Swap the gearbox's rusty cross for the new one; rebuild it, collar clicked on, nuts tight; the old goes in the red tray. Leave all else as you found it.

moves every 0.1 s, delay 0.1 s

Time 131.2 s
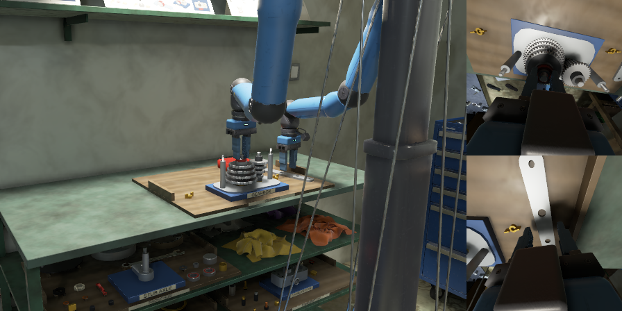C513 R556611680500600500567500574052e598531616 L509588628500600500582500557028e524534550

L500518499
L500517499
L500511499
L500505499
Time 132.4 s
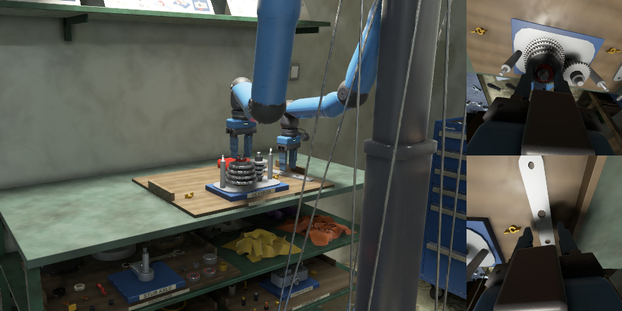C513 R556611681500600500567500574052e598531616 L509588628500600500582500557045e524534550

L500504500
L500507499
L500505499
hold
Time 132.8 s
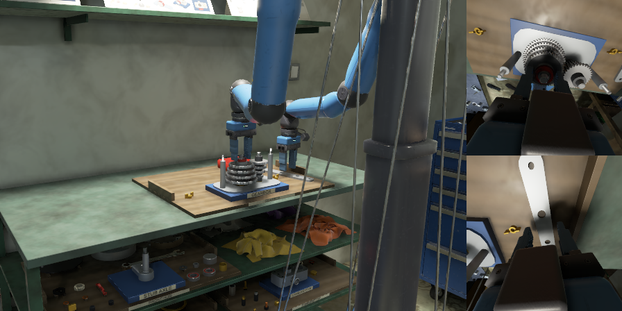C513 R556612681500600500567500574052e598531616 L509590628500600499582500557045e524534550

hold
L500499500500500500460
L500500500500500500460
L500500500500500500460
hold
L500499500500500500463
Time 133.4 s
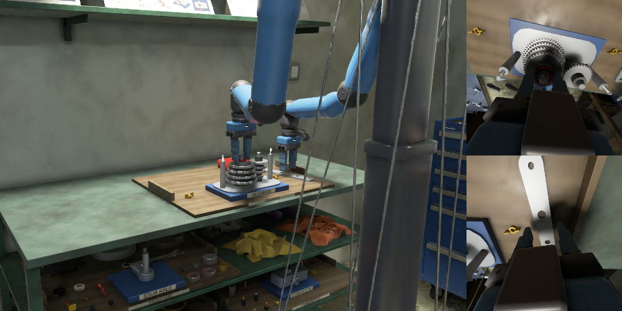C513 R556612681500600500567500574052e598531616 L509590628500600499582500557037e524534550

hold
hold
L500498500
L500497500
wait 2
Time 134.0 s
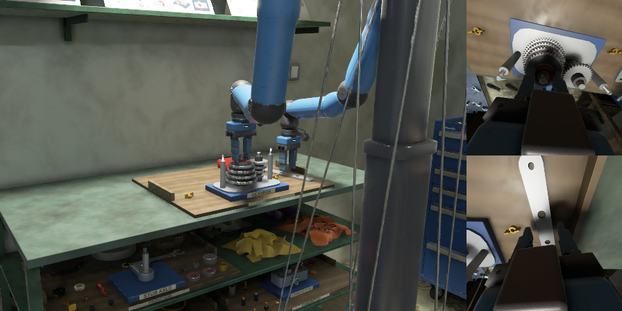C513 R556612681500600500567500574052e598531616 L509590628500600499582500557037e524534550

R500507499 L500497500500500500515
R501515499
R501514499
R500509500500500500460
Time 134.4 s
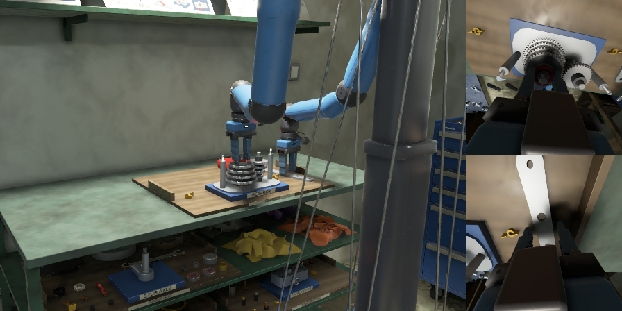C513 R556616681500600500567500574052e597530617 L509590628500600499582500557037e524534550

R500504500500500500460
R500501500501500500460 L500500498
hold
R500500499500500500500
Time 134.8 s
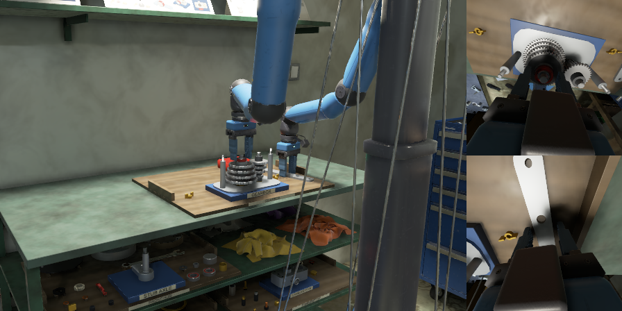C513 R556618681500600500567500574052e597530618 L508589628500600500582500557052e524534550

R500500499499500500461
hold
hold
hold
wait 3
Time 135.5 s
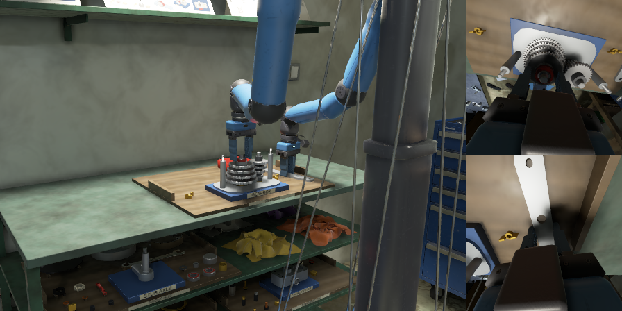C513 R556618681500600500568500574035e597530618 L508589628500600499582500557052e524534550

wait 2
L500498500
L500489500
L497479498
L483475492500497500500
L467477486500494500500
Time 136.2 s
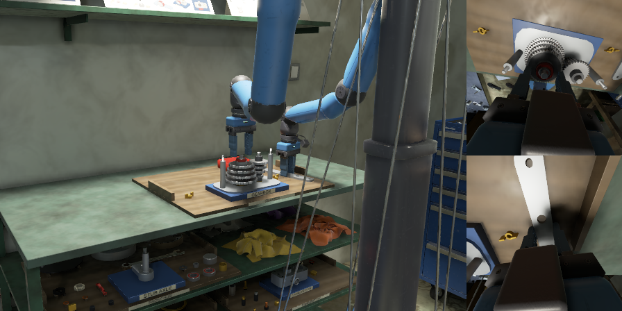C513 R556618681500600500568500574035e597530618 L508584628500600500582500557052e524534550

L458487481500493500500
L454499479500492500500
L453510478500492500500
R500498500 L455518479500492500500
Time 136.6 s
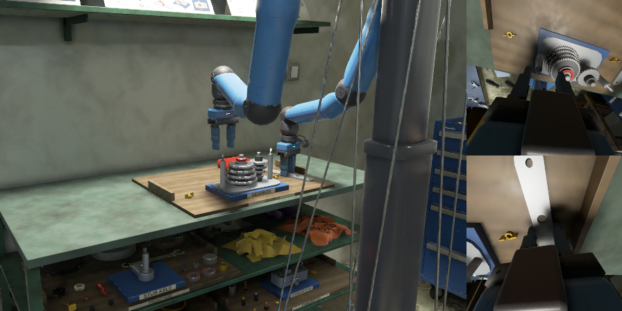C513 R556618681500600500568500574035e597530618 L491579620501600500576499565052e520535547

R500490500 L460526481500493501500
R499479500500499500500 L464533483499494501500
R497466496501497500500 L470539486499495501500
R493457491500493500500 L478543489500496501500
